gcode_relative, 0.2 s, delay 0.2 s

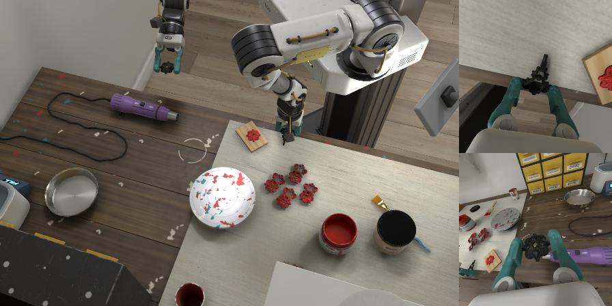R 460 -141 200, 53 76 -37, 82 -57 0, 40. L 200 94 8, 0 0 -100, 70 -71 0, 41. Camera 635 724 1256, -17 -45 -88, -89 45 -6

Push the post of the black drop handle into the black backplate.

T1 G91 G1 X0.0 Y0.0 Z0.0 A0.0 B0.0 C0.0 S30.2
T2 G91 G1 X0.7 Y0.2 Z2.9 A0.0 B0.0 C0.0 S33.9
